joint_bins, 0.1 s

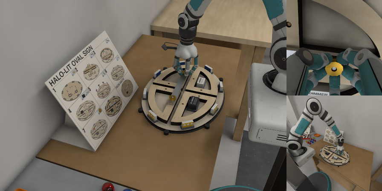R joints 40 35 114 -1 32 102, 417 -306 59, -2 1 -100, -78 -62 1, 21, tips 0 -18 146, 19 -5 146, 11 15 146, -10 16 146, -18 -6 146. Torso joints 763. Base. Camera 292 849 786, 22 -77 -60, -96 -27 -1

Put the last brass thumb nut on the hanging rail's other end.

128 128 128 130 128 168 10 128 128 128 128 128 128 128 128 128 128 128 128 128 128 128 128 128 128 128
